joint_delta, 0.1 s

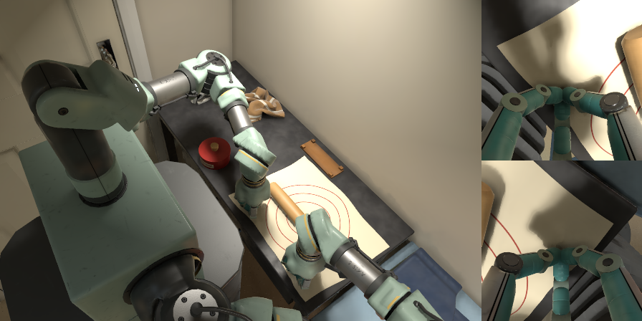R joints 78 43 -104 133 -141 97 63, 337 -169 853, 0 0 -100, -100 -1 0, 0, tips 0 -8 144, 5 2 143, -6 3 144. L joints 77 21 -101 124 -141 102 74, 340 47 853, 0 0 -100, 100 1 0, 0, tips 0 8 144, 6 -3 144, -5 -2 144. Torso joints 390. Base. Camera 32 -342 1732, 34 50 -80, 84 -55 2

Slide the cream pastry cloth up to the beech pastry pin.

R509500506502511506496500t500507496i489494493m511495494 L509500507502510505497500t500492496i489506493m511506494 B500500500
